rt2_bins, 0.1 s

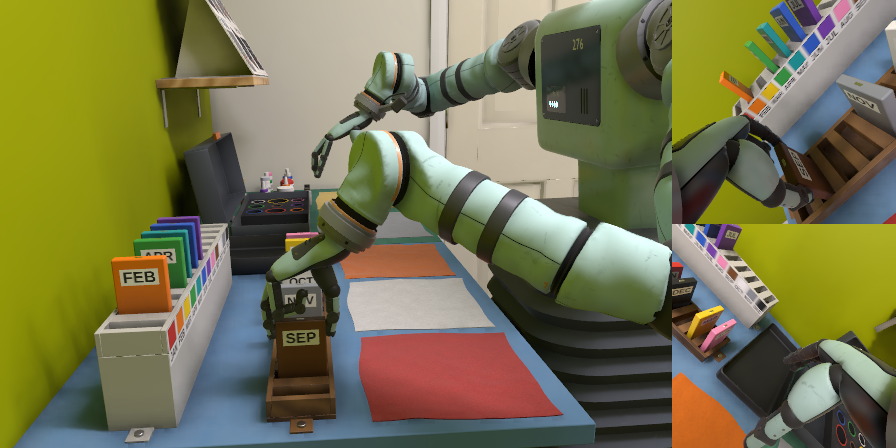R 415 -215 179, 0 0 -100, 100 0 0, 81, tips 13 -10 103, 18 89 104, 3 90 105. L 498 260 81, 0 0 -100, -100 0 0, 33, tips 13 -8 105, 13 -71 106, 5 -36 56. Base. Camera 480 829 345, -4 -97 -25, -100 5 -3

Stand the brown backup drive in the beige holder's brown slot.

0 128 128 128 128 128 128 0 128 128 128 128 128 128 128 128 128 128 128 130 128 128 128 198 128 128 128 128 128 128 128 128 127 128 128 128
